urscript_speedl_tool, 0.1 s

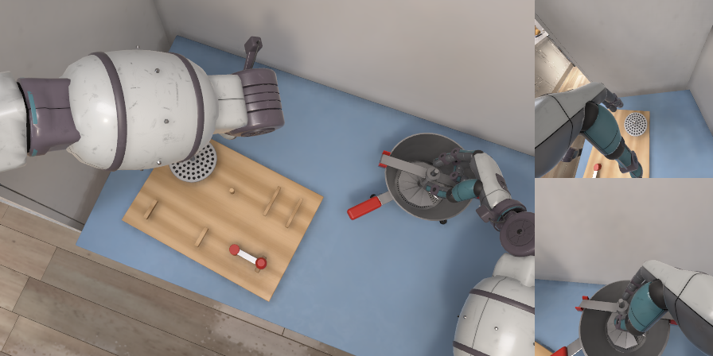R 360 1002 283, -57 79 23, 40 2 92, 21, tips 21 29 153, 22 86 154, 9 54 87. L -99 867 346, 17 97 19, 98 -18 2, 119, tips 21 14 152, 30 -130 154, 6 -130 154. Base. Camera 1156, 0 96 27, 100 0 0

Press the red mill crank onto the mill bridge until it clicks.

speedl(in_tool([0.074, -0.008, -0.090, 0.00, 0.00, 0.00]), a=5) # right
rq_move(208) # right
set_thumb([0.001, -0.009, 0.000]) # right
set_index([0.003, 0.010, 0.001]) # right
set_middle([0.000, 0.000, 0.000]) # right
speedl(in_tool([0.000, 0.000, 0.000, 0.00, 0.00, 0.00]), a=5) # left
rq_move(0) # left
set_thumb([0.000, 0.000, 0.000]) # left
set_index([0.000, 0.000, 0.000]) # left
set_middle([0.000, 0.000, 0.000]) # left
set_base([0.000, 0.000, 0.00])
